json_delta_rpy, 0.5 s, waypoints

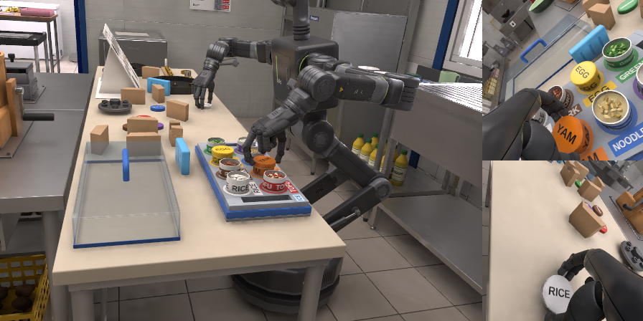R 382 -148 15, 0 0 -100, 64 77 0, 57, tips 16 11 125, 24 84 126, 7 82 125, -10 40 66, -22 39 60. L 380 611 77, 0 0 -100, -100 1 0, 53, tips 15 -11 125, 25 -79 125, 6 -79 126, -10 -43 56, -22 -42 51. Base. Camera 723 1528 457, -27 -89 -37, -96 26 8

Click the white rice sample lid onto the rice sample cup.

{"right": {"position": {"x": -0.7, "y": -0.2, "z": -0.7}, "grip": 0.55, "thumb": {"thumb_x": -0.2, "thumb_y": -0.6, "thumb_z": 0.0}, "index": {"index_x": 0.0, "index_y": -7.0, "index_z": 0.0}, "middle": {"middle_x": -0.2, "middle_y": -1.0, "middle_z": 1.0}, "ring": {"ring_x": -0.2, "ring_y": 0.1, "ring_z": 0.4}, "little": {"little_x": 0.2, "little_y": 0.0, "little_z": 0.1}}, "left": {"position": {"x": 20.1, "y": -44.5, "z": 37.6}, "rotation": {"roll": -0.1, "pitch": -0.1, "yaw": -1.8}, "grip": 0.72, "thumb": {"thumb_x": 0.1, "thumb_y": 6.1, "thumb_z": 0.0}, "index": {"index_x": -1.0, "index_y": -9.6, "index_z": 0.0}, "middle": {"middle_x": 0.0, "middle_y": -9.4, "middle_z": 0.0}, "ring": {"ring_x": 0.0, "ring_y": 2.0, "ring_z": 6.0}, "little": {"little_x": 0.0, "little_y": 1.0, "little_z": 3.0}}}
